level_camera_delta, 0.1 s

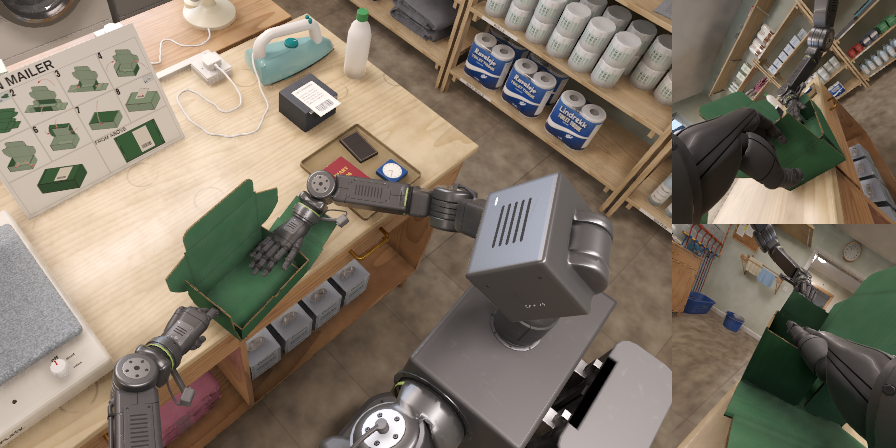R -25 1076 600, -15 87 -47, -64 -45 -63, 25, tips 46 87 62, 22 120 82, 3 129 86, -15 122 82, -33 104 71. L -161 984 413, 19 88 43, -43 46 -77, 25, tips 12 -13 104, 13 -65 105, 5 -37 62, -9 -34 55, -18 -33 50. Base. Camera 1945, 7 83 56, 100 -9 0

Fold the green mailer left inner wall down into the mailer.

R501507498499500500500t501500500i500500500m500500500r500500500l500500501 L516500528499498495501t500500500i500499500m500500499r500500500l500500500 B500500500
